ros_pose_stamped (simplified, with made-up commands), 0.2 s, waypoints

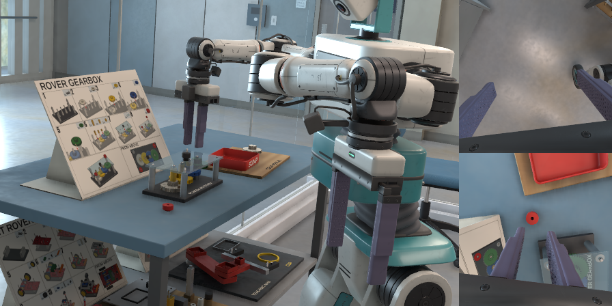R 345 -432 941, 1 0 -100, -54 84 0, 34. L 313 517 994, 0 0 -100, 0 -100 0, 128. Base. Camera 756 1340 1351, -27 -93 -23, -96 26 8
right_pose: {position: {x: 0.3453, y: -0.4324, z: 0.9408}, orientation: {x: -0.284, y: 0.959, z: 0.001, w: 0.005}}
right_gripper: {position: 0.0340}
left_pose: {position: {x: 0.3134, y: 0.5165, z: 0.9941}, orientation: {x: -1.000, y: 0.000, z: 0.000, w: 0.000}}
left_gripper: {position: 0.1280}
base: {forward: 0.0000, left: 0.0000, turn_left: 0.000}

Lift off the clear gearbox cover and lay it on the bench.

right_pose: {position: {x: 0.3558, y: -0.4003, z: 0.9728}, orientation: {x: -0.454, y: 0.891, z: -0.002, w: 0.000}}
left_pose: {position: {x: 0.3137, y: 0.5166, z: 0.9940}, orientation: {x: -1.000, y: 0.000, z: 0.000, w: 0.000}}
base: {forward: -0.0002, left: 0.0000, turn_left: 0.000}
